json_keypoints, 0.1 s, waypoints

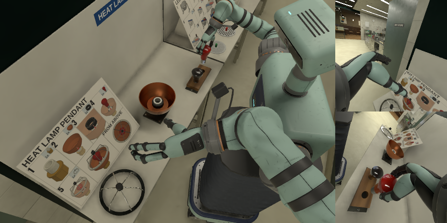R 269 -417 180, 0 -1 -100, 66 75 0, 51, tips 12 8 104, 17 71 105, 3 72 105. L 386 261 515, 75 -40 -53, -54 -83 -13, 81, tips 13 10 103, 18 -89 104, 3 -89 105. Base. Camera 320 475 935, 8 -55 -83, -99 -16 0
{"right": {"points": [268.8, -416.2, 299.7, 245.8, -443.3, 179.7, 292.8, -390.4, 179.6], "thumb": [11.8, 7.9, 104.3], "index": [17.4, 71.0, 105.1], "middle": [3.0, 71.5, 105.0]}, "left": {"points": [296.3, 309.0, 578.3, 359.0, 218.7, 508.7, 413.3, 302.4, 521.6], "thumb": [12.7, 10.3, 103.3], "index": [17.8, -89.0, 104.3], "middle": [3.4, -89.5, 105.3]}, "base": [0.0, 0.0, 0.000]}

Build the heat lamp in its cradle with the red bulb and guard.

{"right": {"points": [294.0, -382.7, 339.7, 282.4, -408.2, 219.6, 306.1, -356.8, 219.7], "thumb": [13.8, 24.9, 102.3], "index": [16.9, 59.5, 104.2], "middle": [3.4, 64.0, 104.0]}, "left": {"points": [297.4, 309.3, 577.9, 359.9, 218.8, 508.5, 414.3, 302.5, 521.1]}, "base": [0.1, 0.1, 0.001]}
